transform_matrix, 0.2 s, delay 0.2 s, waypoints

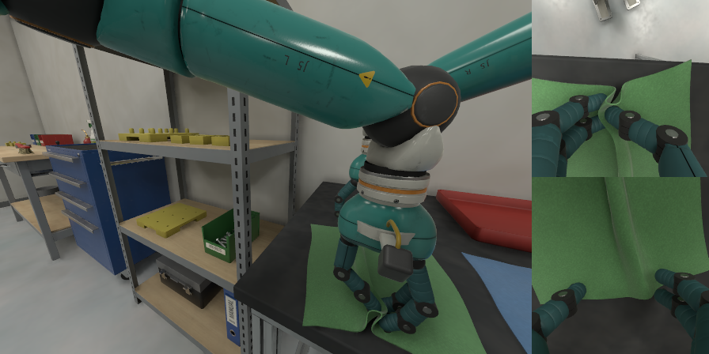R 565 -177 41, 0 1 -100, 44 90 1, 71, tips 0 -45 145, 12 44 147, -12 44 147. L 390 -106 18, 0 0 -100, 41 91 0, 0, tips 0 -7 139, 12 -20 146, -12 -18 146. Base. Head 5 15. Camera 201 8 234, 96 8 -26, 9 -100 0
right matrix: -0.898 0.440 -0.002 0.565 0.439 0.898 0.012 -0.177 0.007 0.010 -1.000 0.041; gripper: 0.071; thumb: 0.000 -0.045 0.145; index: 0.012 0.044 0.147; middle: -0.012 0.044 0.147
left matrix: -0.913 0.409 0.000 0.390 0.409 0.913 0.000 -0.106 0.000 0.000 -1.000 0.018; gripper: 0.000; thumb: 0.000 -0.007 0.139; index: 0.012 -0.020 0.146; middle: -0.012 -0.018 0.146
base: 0.000 0.000 0.000
head: 0.088 0.262

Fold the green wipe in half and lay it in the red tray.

right matrix: -0.898 0.439 -0.009 0.563 0.439 0.898 0.003 -0.175 0.009 -0.001 -1.000 0.041; gripper: 0.072
left matrix: -0.916 0.402 -0.005 0.390 0.402 0.916 0.002 -0.107 0.005 0.000 -1.000 0.016; thumb: 0.000 -0.016 0.134; index: 0.012 -0.005 0.140; middle: -0.012 -0.003 0.140
head: 0.081 0.262
